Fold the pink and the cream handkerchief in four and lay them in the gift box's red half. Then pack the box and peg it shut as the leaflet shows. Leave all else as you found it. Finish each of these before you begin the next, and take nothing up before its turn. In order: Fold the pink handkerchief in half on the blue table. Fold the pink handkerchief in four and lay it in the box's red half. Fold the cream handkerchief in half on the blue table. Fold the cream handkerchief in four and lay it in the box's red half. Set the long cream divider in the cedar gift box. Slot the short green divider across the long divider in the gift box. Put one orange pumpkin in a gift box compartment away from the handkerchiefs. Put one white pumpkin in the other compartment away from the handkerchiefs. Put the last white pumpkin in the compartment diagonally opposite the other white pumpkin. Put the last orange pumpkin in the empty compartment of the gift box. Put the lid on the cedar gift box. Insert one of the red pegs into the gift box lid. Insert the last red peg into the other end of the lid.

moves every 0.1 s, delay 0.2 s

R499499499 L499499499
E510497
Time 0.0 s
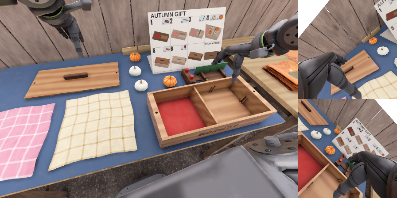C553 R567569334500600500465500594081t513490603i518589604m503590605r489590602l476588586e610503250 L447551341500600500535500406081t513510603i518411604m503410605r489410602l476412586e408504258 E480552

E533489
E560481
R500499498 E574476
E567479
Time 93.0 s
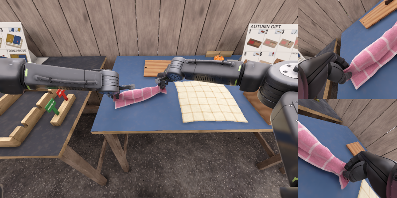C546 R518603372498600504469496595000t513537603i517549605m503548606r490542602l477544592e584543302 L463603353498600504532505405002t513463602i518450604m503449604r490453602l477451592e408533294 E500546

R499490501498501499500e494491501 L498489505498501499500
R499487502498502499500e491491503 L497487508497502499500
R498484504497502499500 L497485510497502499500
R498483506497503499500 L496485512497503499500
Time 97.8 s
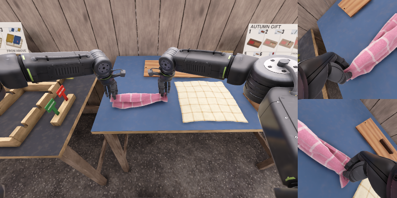C546 R518604358504591459490541591000t513537603i517549605m503548605r490542602l477544592e575541305 L460603352505591460511459409001t513464602i518450604m504449604r490453602l476452592e408535295 E500546

Lt501490496
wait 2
L500500500
R501501499 L500501501
R501502499 L500502502
R501504499 L500503503
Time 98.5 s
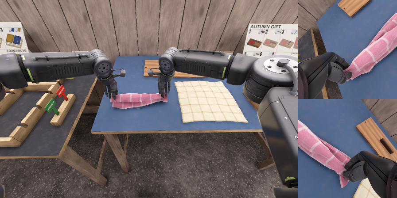C546 R518604358504591459490541591000t513537603i517549605m503548605r490542602l477544592e575541305 L460603352505591460511459409001t513464602i518450604m504449604r490453602l476452592e408536295 E500546

R500505499e498501500 L500504504
R500506499e498501500 L500505505
R501506499503500501500 L500506504503500500500
R501506499507500501500 L500507503507500501500
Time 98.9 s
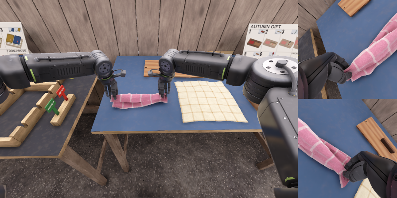C546 R518606358504591459490541591000t513537603i517549605m503548605r490542602l477544592e575542305 L460605354505591460511459409001t513464602i518450604m504449604r490453602l476452592e409537296 E500546

R501506499511500501500 L500507502511500501500
R500506499514500502500 L500507501514500502500
R500506498516500502500 L500507500516500502500
R500506499516500502500 L500508500516500502500
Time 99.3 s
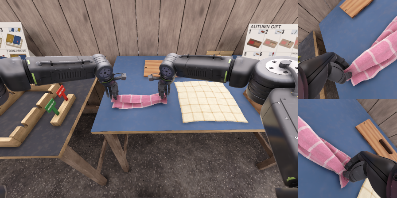C546 R518609359503595470490531595000t513537603i517549605m503548605r490542602l477544592e578542304 L460607355503595470511470405001t513463602i518450604m504449604r490453602l476452592e408537295 E500546

R501506499516500502500 L500508500516500502500
R501506499516500502500 L500509499516500501500
R500505499515499502500e507502497 L501508499515500501500e496504498
R500505499513499502500 L501506498513501501500
